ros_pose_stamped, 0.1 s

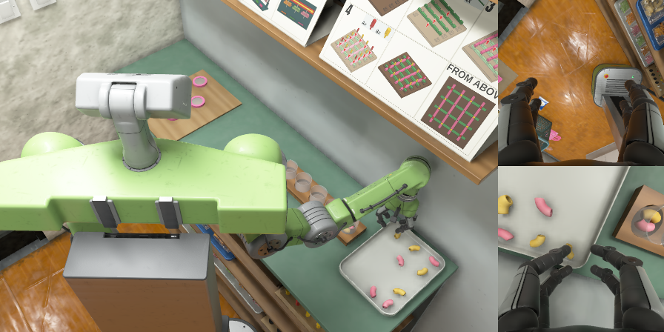R 287 -623 67, 0 1 -100, 47 88 1, 28, tips 18 -22 147, 18 22 146, -18 23 146, -18 -22 147. L 316 368 67, 0 0 -100, 0 -100 0, 126, tips 18 74 147, 18 -74 147, -18 -74 147, -18 74 147. Base. Camera -518 -216 1333, 63 3 -78, 2 -100 -1
right_pose: {position: {x: 0.2867, y: -0.6230, z: 0.0670}, orientation: {x: -0.241, y: -0.970, z: -0.006, w: 0.002}}
right_gripper: {position: 0.0282}
right_thumb: {thumb_x: 0.0184, thumb_y: -0.0222, thumb_z: 0.1468}
right_index: {index_x: 0.0184, index_y: 0.0220, index_z: 0.1464}
right_middle: {middle_x: -0.0184, middle_y: 0.0226, middle_z: 0.1464}
right_ring: {ring_x: -0.0184, ring_y: -0.0222, ring_z: 0.1467}
left_pose: {position: {x: 0.3160, y: 0.3682, z: 0.0668}, orientation: {x: -1.000, y: 0.000, z: 0.000, w: 0.000}}
left_gripper: {position: 0.1261}
left_thumb: {thumb_x: 0.0184, thumb_y: 0.0740, thumb_z: 0.1466}
left_index: {index_x: 0.0184, index_y: -0.0741, index_z: 0.1465}
left_middle: {middle_x: -0.0184, middle_y: -0.0741, middle_z: 0.1465}
left_ring: {ring_x: -0.0184, ring_y: 0.0741, ring_z: 0.1465}
base: {forward: 0.0000, left: 0.0000, turn_left: 0.000}

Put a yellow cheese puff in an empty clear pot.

right_pose: {position: {x: 0.2791, y: -0.6457, z: 0.0567}, orientation: {x: -0.312, y: -0.950, z: 0.001, w: 0.000}}
right_gripper: {position: 0.0285}
right_thumb: {thumb_x: 0.0184, thumb_y: -0.0222, thumb_z: 0.1470}
right_index: {index_x: 0.0184, index_y: 0.0223, index_z: 0.1465}
right_middle: {middle_x: -0.0184, middle_y: 0.0226, middle_z: 0.1463}
right_ring: {ring_x: -0.0184, ring_y: -0.0215, ring_z: 0.1467}
left_pose: {position: {x: 0.3161, y: 0.3678, z: 0.0670}, orientation: {x: -1.000, y: 0.000, z: 0.001, w: 0.000}}
base: {forward: -0.0001, left: -0.0001, turn_left: 0.000}
